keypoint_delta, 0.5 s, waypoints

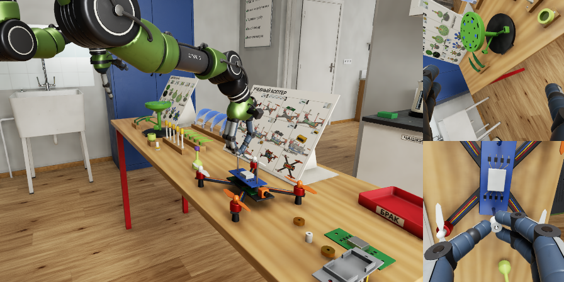R 78 248 782, -5 100 -3, -82 -6 -57, 3, tips 0 -11 145, 12 10 146, -12 9 146. L -390 83 1200, 21 70 68, -21 72 -66, 126, tips 0 75 145, 12 -74 147, -12 -74 147. Base. Camera 1148, 0 27 96, 100 1 0

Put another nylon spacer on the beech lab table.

R503447458495499497500499505t500501500i500498499m500498499 L500500500 B500500500
